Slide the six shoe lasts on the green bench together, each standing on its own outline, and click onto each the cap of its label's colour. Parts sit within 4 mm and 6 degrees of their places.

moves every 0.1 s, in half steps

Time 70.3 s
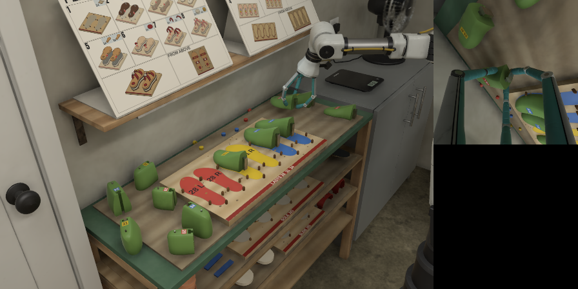C531 R563675606474594522482518403040t500472698i519512698m476515699e669610560

R418450388i467478485m537472482
R416448385
R414448384
R416448383
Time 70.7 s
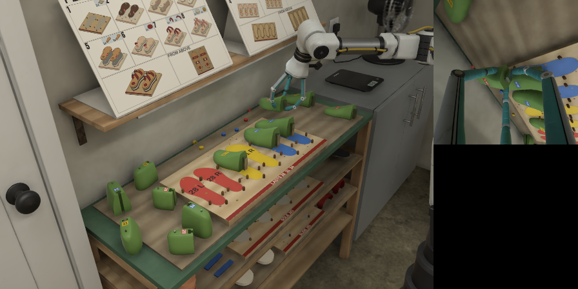C531 R549668588474594522482518403039t500472698i518512698m476515699e660610561

R416450383
R416454383e418494502
R416462383
R416470380498498501500i468478485m537471481
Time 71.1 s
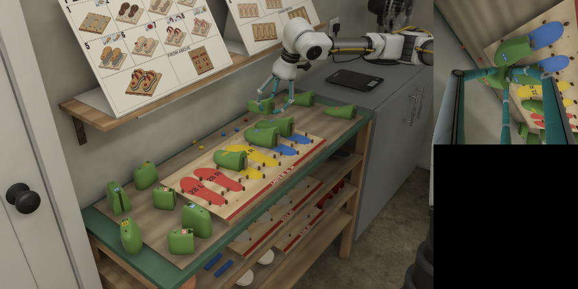C531 R536661569474594522482518403039t500472698i518512698m475515699e646610561

R416482377
R416490374
R416496374500500503500
R415498373
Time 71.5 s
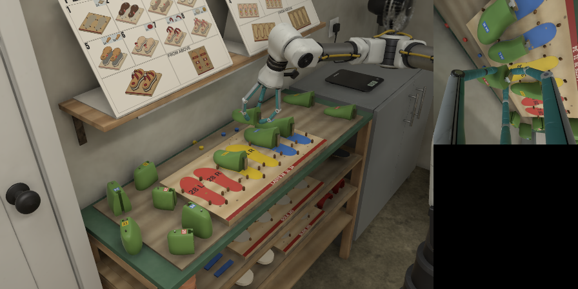C531 R522660550473594521482517403039t500472698i518511698m475514699e630611559

R416498374
R416498374i469478486m538472481e393504460
R416502374e393502455
R416506374e395504448
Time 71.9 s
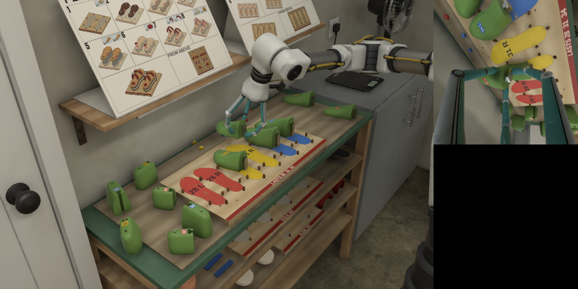C531 R509661530473594521482517403039t500472698i518511698m475514699e612612552

R418514376500500503500e398510442
R421524376e401514437
R422532377
R420536379
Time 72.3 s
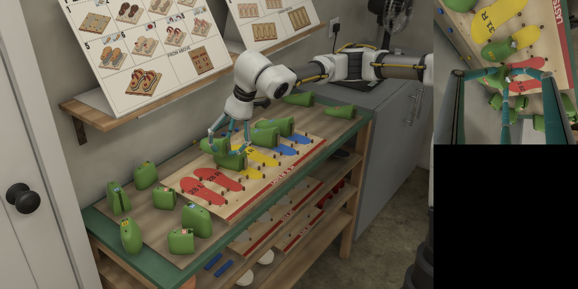C531 R498664513473594521482516403039t500472698i518511698m475514699e595614542

R423540382
R427542386
R440542404i470478486
R452538425501498504500
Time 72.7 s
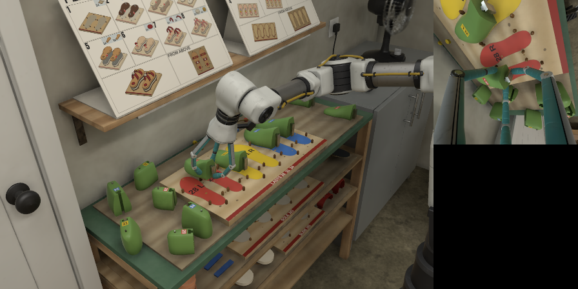C531 R485672493473594521482516403039t500472698i518511698m475514699e582617529

R470532452
R485522473
R494512487
hold
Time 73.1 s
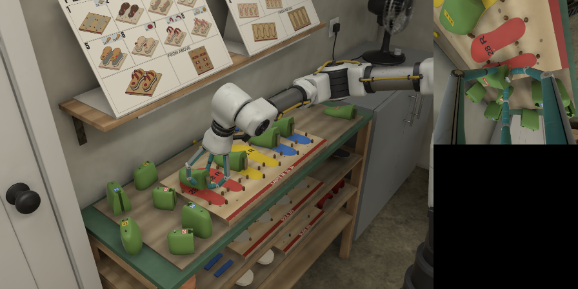C531 R482676489471593521482516403039t500471698i518511698m475514699e579619524

R500500497500500500500
hold
hold
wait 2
R502500496
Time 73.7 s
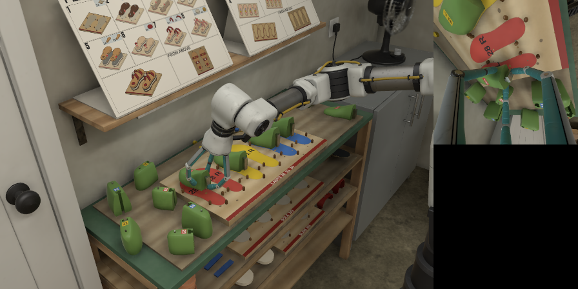C531 R482676489471594521482516403039t500471698i518511698m475514699e579619524

R503504495502498499500i471478487m538471480
R503512495
R505518493500496497500
R503524495
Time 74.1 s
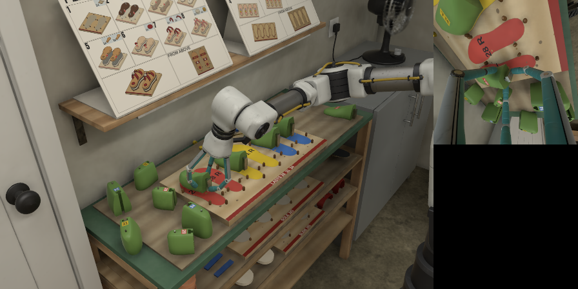C531 R482678489472594521484517403040t500471698i519510698m476514699e579620524

R505524496
R503518497500498500500
R500512497t500523494i478484491m529478487
Rt500508499i492494498m510492497
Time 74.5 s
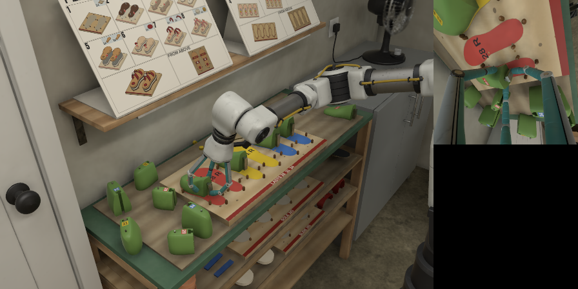C531 R483682488472594520485516402040t500471699i519511698m476514699e579622524

R500502497t500499500i501500500m499500500
Rt500499500i501501500m499501500
Rt500499500i501501500m498501500
Rt500499500i501501500
Rt500495500i506504500m495502500
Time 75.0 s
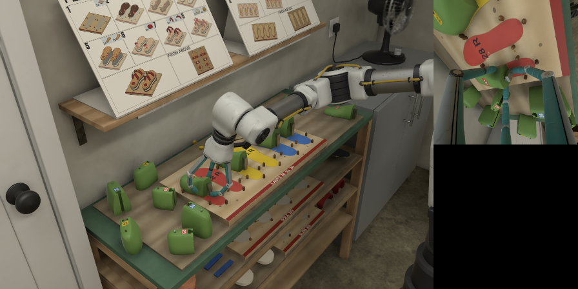C531 R483682488472594520485516402046t500467699i522512699m473516699e579622524

Rt500489500i513508500m492504500
hold
Rt500496500
Rt500501501i505503501m498501501
hold
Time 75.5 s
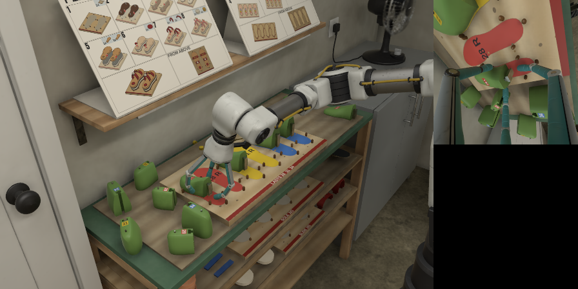C531 R483682488472594520485516402066t500459700i532519699m465520700e579622524

Rt500501500i505503501
Ri505503501
hold
Ri506503501
hold
Ri507504501
hold
R500498497i507504502
R502494496
R506482495i507504502
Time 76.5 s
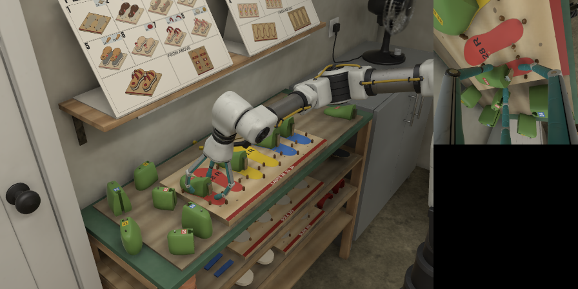C531 R483681488472594520485516402068t500459699i535520700m465520700e579622524

R511464491
R516442494501502502500i504502500
R521418500503504503500i497498499
R533412517503506503500i495497499
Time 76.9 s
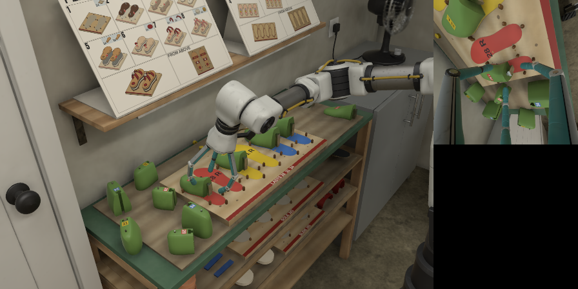C531 R485672488472594521484517403071t500459699i539522700m465520700e580619525

R545416538504506502500
R562434557503506503500e549472561
R582460572
R598482582501504502500
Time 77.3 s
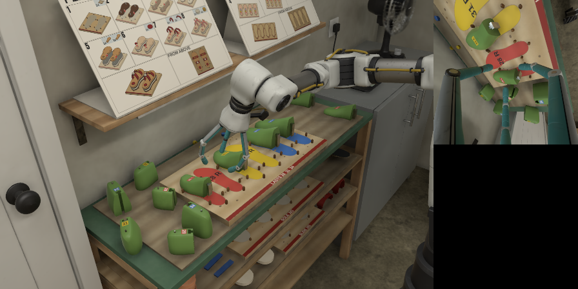C531 R495662498470593523481518403069t500459699i536520700m465520700e586614534

R609498585502504499500
R612506586
R615508586
R615508586500502497500
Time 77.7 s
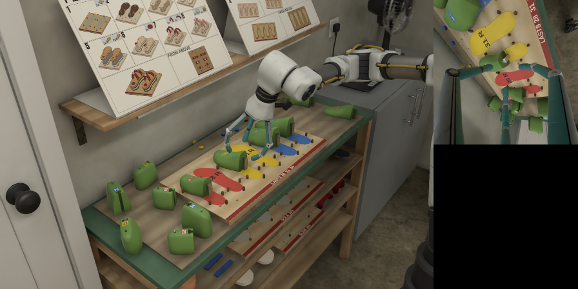C531 R511663510471593523480518404069t500459699i536520700m465520700e603616547

R615508586
R615508586500502497500
R617508585
R615508586
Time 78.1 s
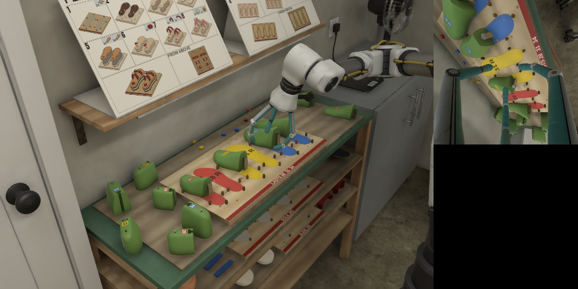C531 R531665527471593524479518404069t500459699i536520700m465520700e625617556

R617508585500504497500
R615508586
R614508584e659476514
R615508586
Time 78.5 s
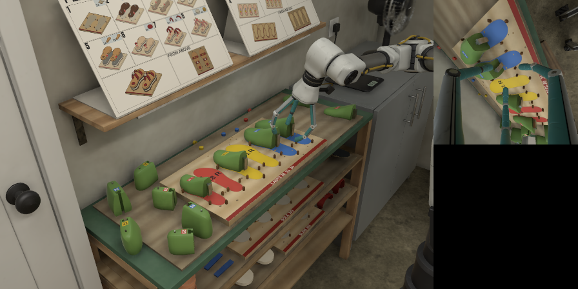C531 R548667539472593524478518404069t500459699i536520700m465520700e649616560

R615508586500502500500
R617508585
R617508585
R617506585502502499500
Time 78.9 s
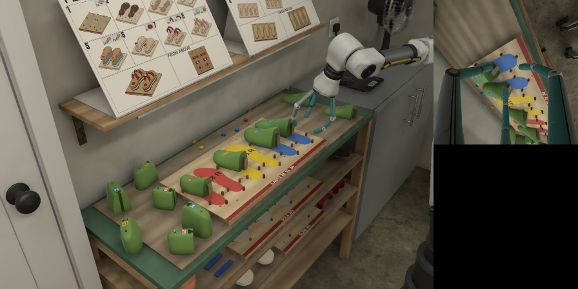C531 R568668556472593524477518404069t500459699i536520700m465520700e674611559

R615506586
R615506586500502497500
R615506586
R615508586500502500500
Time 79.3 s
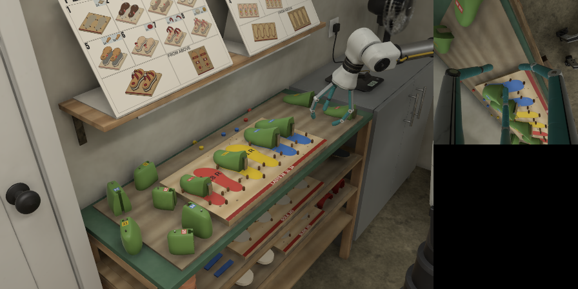C531 R584670568473593524476518405069t500459699i536520700m465520700e695604552

R616506587500504500500
R615506586
R615502589502504499500
R614502587500504497500
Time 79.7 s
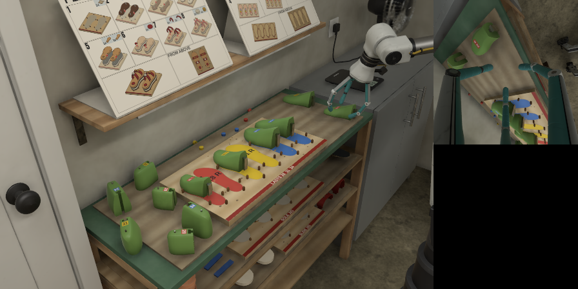C531 R605672585474593524474518405069t500459699i536520700m465520700e710595543

R611500587499506498500
R599502579499506498500
R580508566
R557512549
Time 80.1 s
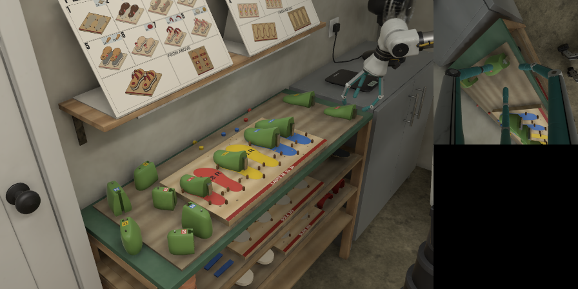C531 R620673597475594524472517405069t500459699i536520700m465520700e718590537

R533512530502502499500
R516508515
hold
hold
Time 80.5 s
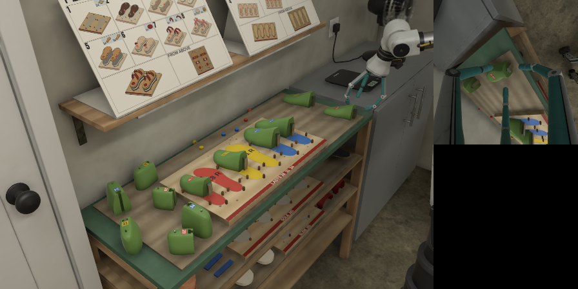C531 R623674601476594525472517406069t500459699i536520700m465520700e719589536

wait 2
R499502498
R497510500
R494522505
R492534509
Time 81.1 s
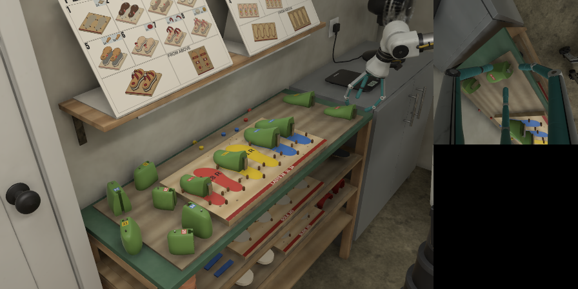C531 R623676601476594525472517406069t500459699i536520700m465520700e718590536

R489544512
R489548512
R489544509
R491536508
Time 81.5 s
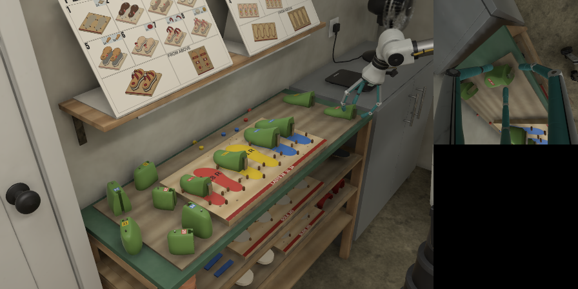C531 R622683603476594525472517406069t500459699i536520700m465520700e715592539

R493524504500500500500
R494514502
R497506500
hold
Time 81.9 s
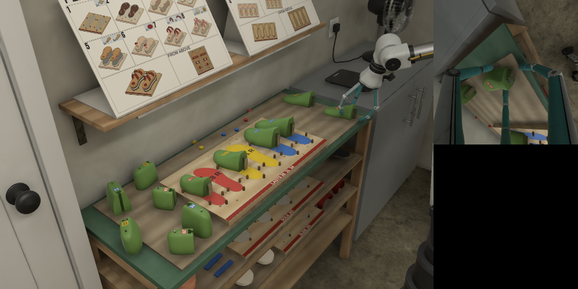C531 R620687604476594524472517406069t500459699i536520700m465520700e714594540

hold
Rt500502501i497498500m503499500
Rt500505501i495497500m505497500
Rt500505500
Rt500506500i495497500m505497500
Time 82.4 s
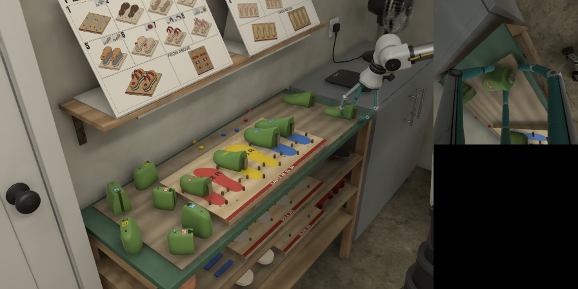C531 R620687604476594524472517406062t500464700i534519700m468518700e714594540

Rt500506500i495497500m501500500
Rt500505500i495497500
Rt500506500i495497500
Rt500506499i499500499
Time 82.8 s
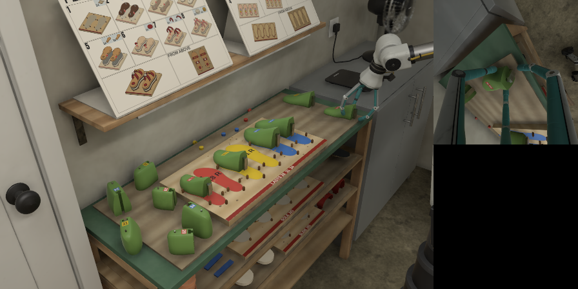C531 R621687604476594524472517406056t500470700i532519700m469518700e714594540

Rt500506500m499500500
Rt500506498i489494497m509494498
Rt500516494i473484492m526484492
Rt500527490i458476485m540476485
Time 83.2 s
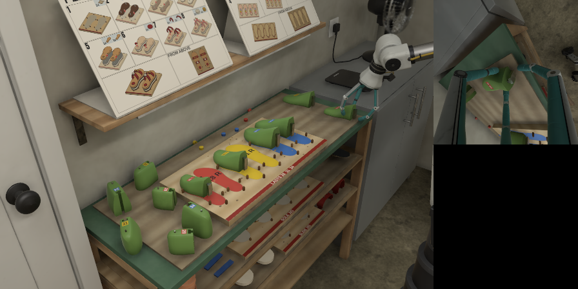C531 R621688604476594524472517406051t500475699i532518699m471518699e714594540

Rt500529490i456475483m540475484
Rt500527491m540473483
Rt500526491i471485489m540470482
Ri471489490m540469482
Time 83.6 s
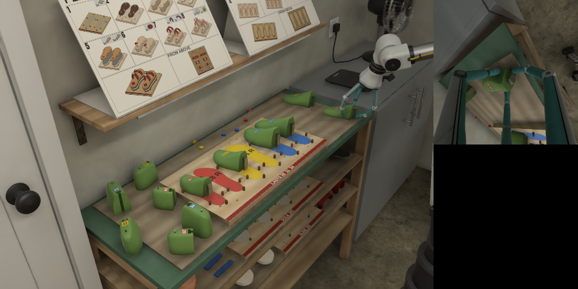C531 R620687604476594524472517406040t500478697i522510697m473520699e714594540

Ri471490490m539468482
R500494497m538468483
R500490497m536468484
R500480497
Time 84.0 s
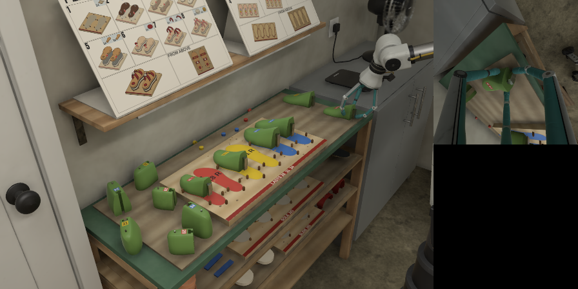C531 R620687604476594524472517406041t500478697i521512697m472519699e714594540

R500470497
R500462497
R500460497
R499466496t499526491i475488491m539471483
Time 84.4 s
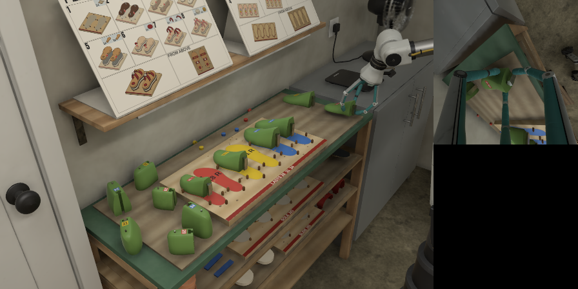C531 R620683604476594524472517406040t500478697i519513697m469516700e715593540

R499474496
hold
hold
hold
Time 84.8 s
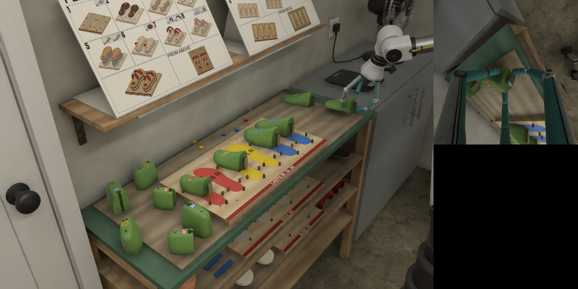C531 R620680604476594524472517406040t500478697i518513697m468516700e715592539

Rt499526491i477488491m541472482
hold
Rt499526491i478489492
R495494494t499526491
R487490488t499526491i479489492
R471482472501498502500t499526491i479489493
R451470455t498526491i480489493
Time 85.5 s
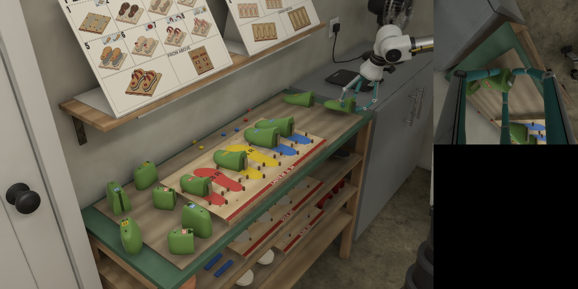C531 R619679603476594524472517406041t500478697i519513697m469516700e714593540

R433460436t498526491
R415450422500498500500t498526491i480490493m541472481
R405444413500498500500t498526491i481490493
R400442407t498526491i481490494
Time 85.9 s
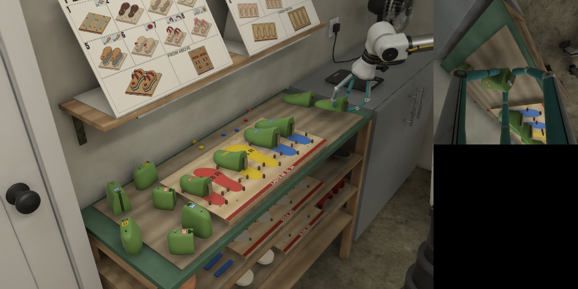C531 R609674594475594524473517405041t500478697i519513697m469517700e710595543

R397442407501498502500t498526491e443522541
R396444405t498526491i481491494m541471481e430524544
R394446406501496502500t498526491e421522546
R393452405t498526491
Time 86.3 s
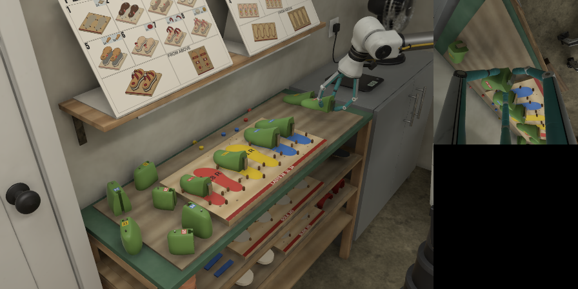C531 R590664577475594524473518405041t500478697i520513698m470517699e699600550

R391460406t498526491
R388468406500496503500t498526491m540470481
R387476407t498526491i481491494
R386478406t498526491
